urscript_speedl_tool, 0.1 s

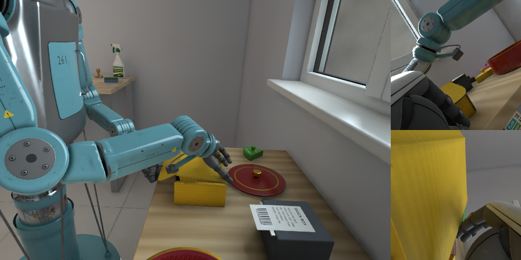R 105 344 589, 63 78 5, 4 -9 99, 70, tips 11 6 125, 18 89 126, 4 93 125. L -109 382 598, 36 78 -51, -68 59 43, 0, tips 15 -39 124, 21 -50 125, 5 -45 123. Base. Camera 1134, 2 35 94, 100 -4 0

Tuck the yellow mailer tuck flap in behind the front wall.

speedl(in_tool([0.000, 0.000, 0.000, 0.00, 0.00, 0.00]), a=5) # right
rq_move(52) # right
set_thumb([0.000, 0.000, 0.000]) # right
set_index([0.000, 0.000, 0.000]) # right
set_middle([0.000, 0.000, 0.000]) # right
speedl(in_tool([-0.008, -0.097, -0.076, 0.16, -0.02, 0.06]), a=5) # left
rq_move(255) # left
set_thumb([0.000, 0.000, 0.000]) # left
set_index([0.000, 0.000, 0.000]) # left
set_middle([0.000, 0.000, 0.000]) # left
set_base([0.000, 0.000, 0.00])
